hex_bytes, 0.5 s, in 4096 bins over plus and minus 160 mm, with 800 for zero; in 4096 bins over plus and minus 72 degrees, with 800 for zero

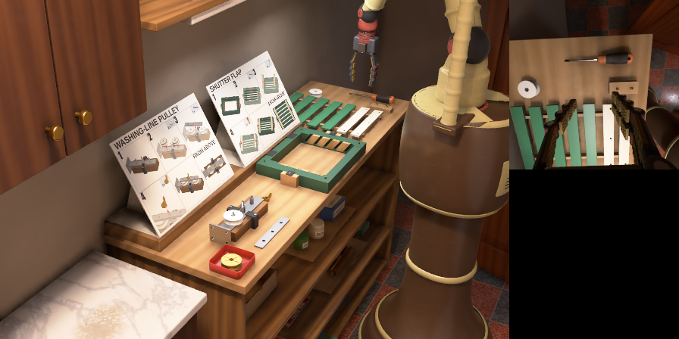R 454 1023 2621, 0 100 0, 87 0 -49, 74. Base. Camera 1148, 0 49 87, 100 -1 0

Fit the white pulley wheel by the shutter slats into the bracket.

83447283F8008008007047FF804800
